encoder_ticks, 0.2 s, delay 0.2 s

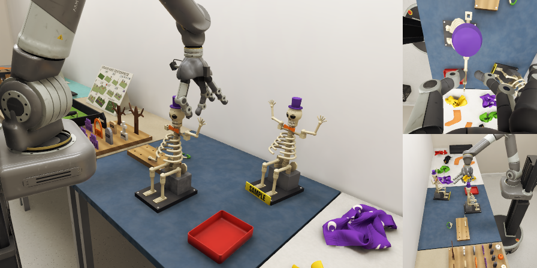R joints 47 18 60 115 -39 65 -6, 519 40 343, 4 -2 -100, 98 21 4, 20, tips 0 -23 176, 30 124 157, 0 20 178, -30 125 157. Torso joints 834. Base. Camera -13 -755 636, 54 76 -37, 82 -56 5
2579,2252,2731,3358,1610,2787,1982,20,0,-23,176,30,124,157,0,20,178,-30,125,157,834,0,0,2048

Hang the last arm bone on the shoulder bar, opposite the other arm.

2402,2364,2671,3172,1500,2929,2026,20,0,-22,176,30,124,158,0,20,178,-30,125,157,834,0,0,2048
